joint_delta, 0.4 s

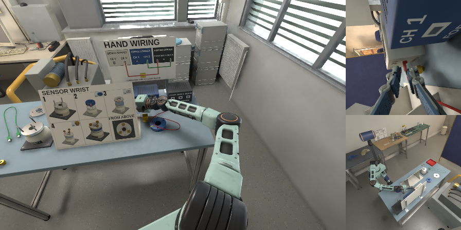R joints 52 104 82 82 143 -17 11, 760 96 64, 65 71 -28, -6 -32 -95, 17. Torso joints 378. Base. Camera -5 102 667, 65 -28 -70, -40 -92 0

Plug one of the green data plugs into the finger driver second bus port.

R528511553470457361370500 B500500500
